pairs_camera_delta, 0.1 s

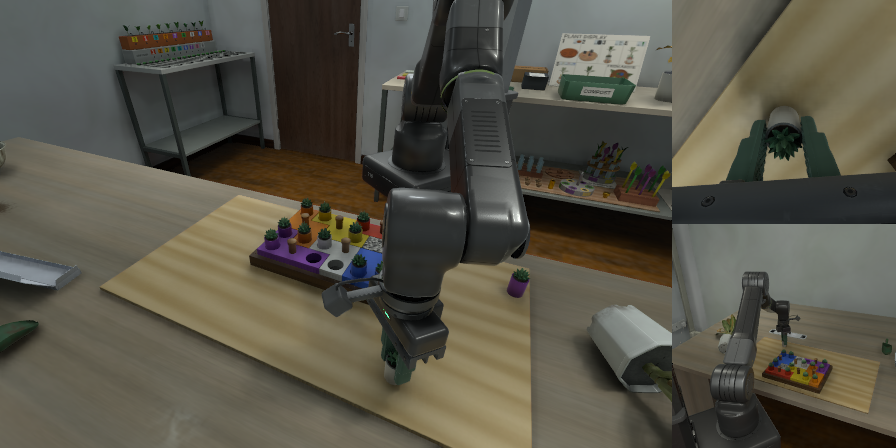R 82 191 466, -1 84 55, -35 -51 78, 27. Base. Camera 454, 0 -84 -54

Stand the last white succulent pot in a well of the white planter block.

position x=+0 y=-8 z=-4 grip=-3 | base forward=+0 left=+0 turn_left=+0.0
